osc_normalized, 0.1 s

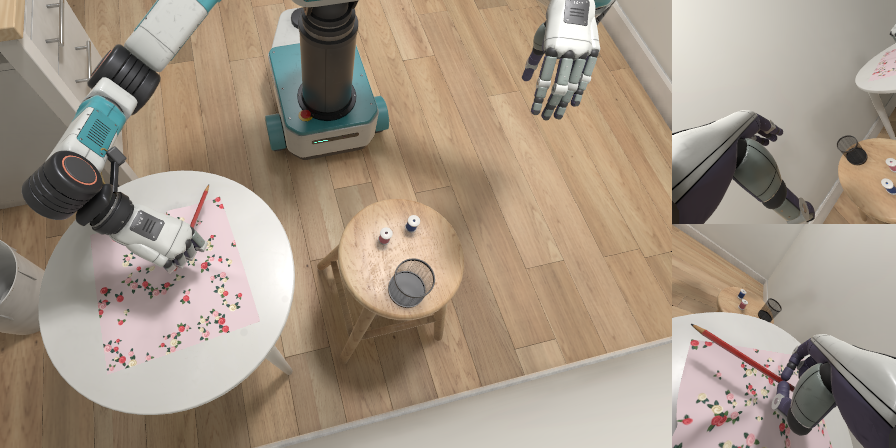R 636 -407 673, 7 1 -100, 48 88 4, 0, tips 18 38 104, 21 54 103, 7 33 73, -8 28 67, -16 31 59. L 560 200 846, 31 -13 -94, -87 36 -34, 93, tips 15 10 122, 21 -103 119, 4 -105 123, -13 -106 119, -28 -102 98. Camera 937 -234 1387, -38 12 -92, 23 97 3

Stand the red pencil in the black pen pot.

[0.043, 0.130, 0.053, -0.025, -0.087, 0.054, 1.00, 0.000, 0.000, 0.000, 0.000, 0.000, 0.000, 0.000, 0.000, 0.000, 0.000, 0.000, 0.000, 0.000, 0.000, 0.000, 0.000, -0.002, 0.000, 0.000, 0.000, -0.001, -1.00, 0.000, 0.000, 0.000, 0.000, 0.000, 0.000, 0.000, 0.000, 0.000, 0.000, 0.000, 0.000, 0.000, 0.000, 0.000]
